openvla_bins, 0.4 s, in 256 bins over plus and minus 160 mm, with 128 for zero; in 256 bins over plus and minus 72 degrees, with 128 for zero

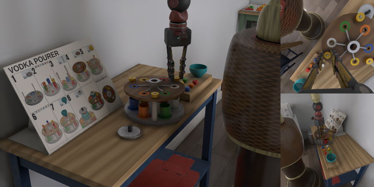R 140 -75 1360, 1 91 40, -98 8 -16, 25. Camera 1448, -1 -91 -41

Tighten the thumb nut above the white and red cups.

128 128 128 129 212 165 41
